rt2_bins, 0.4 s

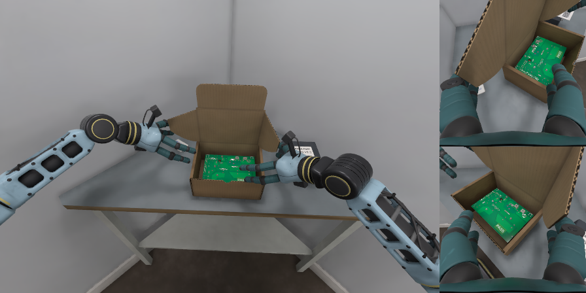R 500 -97 153, 59 57 -57, 69 -72 0, 112, tips 19 -66 131, 19 67 131, -19 66 131, -19 -66 131. L 564 149 155, 43 -69 -59, -85 -53 0, 112, tips 19 66 132, 19 -67 131, -19 -66 131, -19 66 132. Base. Head 3 47. Camera 134 5 601, 68 4 -73, 5 -100 0

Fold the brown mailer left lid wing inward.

0 120 142 130 128 128 171 0 128 128 128 128 127 128 128 128 128 128 128 128 96 98 130 127 127 174 0 128 128 128 128 129 129 128 128 128 128 128 128 128 128 128 128 128
